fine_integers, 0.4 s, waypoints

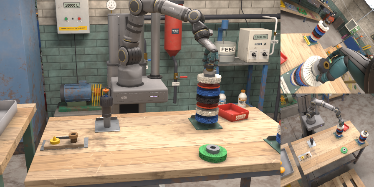R 430 308 277, -1 -1 -100, 96 29 -1, 39, tips 13 4 105, 13 74 106, 5 37 60. Base. Camera 1673 -155 559, -95 12 -30, 13 99 0
43021,30777,27747,-18643,-25261,217,3900,1296,380,10473,1273,7374,10557,526,3707,5963,0,0,0

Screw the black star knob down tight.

43186,30824,27850,-5864,-30905,87,3801,1287,468,10478,1275,7391,10556,526,3624,6227,-8,-7,-1
